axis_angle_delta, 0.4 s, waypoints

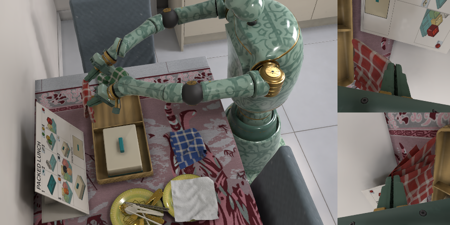R 813 -77 203, 80 25 -55, -57 1 -82, 2. L 813 66 198, 81 -17 -56, 57 0 82, 3. Base. Camera 675 1277 1629, -10 -61 -79, -98 19 -1

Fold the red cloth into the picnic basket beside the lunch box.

right position: 1.2 -0.4 -0.8; rotation: -0.39 -0.89 -0.22 1.4; gripper: 0.0
left position: 1.2 0.0 -0.6; rotation: 0.07 -0.86 0.51 1.0; gripper: 0.1
base: 0.0 0.0 0.0
